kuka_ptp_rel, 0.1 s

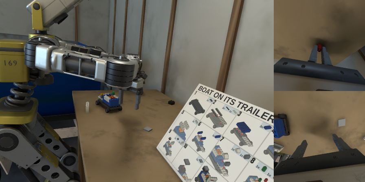R joints 85 42 -86 109 86 -91 33, 414 -148 102, 0 0 -100, 56 -83 0, 86. L joints 80 27 -94 39 85 -60 -160, 667 306 22, 33 3 -94, -10 100 0, 15. Torso joints 334. Base. Camera 118 -970 419, 36 89 -27, 93 -35 9

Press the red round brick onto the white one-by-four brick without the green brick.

L: GRIP(0.1)
